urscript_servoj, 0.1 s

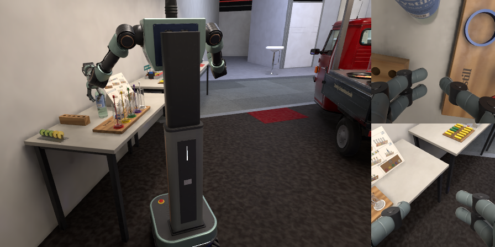R joints 31 24 127 34 -103 99, 580 -260 1298, 75 18 -64, 23 -97 0, 57, tips 0 -38 145, 12 37 146, -12 36 146. L joints 26 34 71 32 -98 57, 534 486 984, 4 -2 -100, -39 -92 0, 15, tips 0 17 145, 12 -15 146, -12 -15 146. Torso joints 867. Base. Camera -1189 306 1430, 89 -26 -38, -29 -96 -2
servoj([0.5418, 0.4208, 2.2085, 0.5894, -1.7892, 1.7206]) # right
rq_move(139) # right
set_thumb([0.000, -0.038, 0.145]) # right
set_index([0.012, 0.037, 0.146]) # right
set_middle([-0.012, 0.036, 0.146]) # right
servoj([0.4569, 0.5910, 1.2347, 0.5604, -1.7020, 0.9918]) # left
rq_move(225) # left
set_thumb([0.000, 0.017, 0.145]) # left
set_index([0.012, -0.015, 0.146]) # left
set_middle([-0.012, -0.015, 0.146]) # left
set_torso([0.867])
set_base([0.000, 0.000, 0.0000])

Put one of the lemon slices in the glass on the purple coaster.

servoj([0.5417, 0.4208, 2.2104, 0.5891, -1.7905, 1.7215]) # right
set_middle([-0.012, 0.037, 0.146]) # right
servoj([0.4487, 0.6235, 1.1169, 0.5401, -1.6483, 0.8718]) # left
rq_move(224) # left
set_index([0.012, -0.016, 0.146]) # left
set_base([0.000, 0.000, 0.0002])
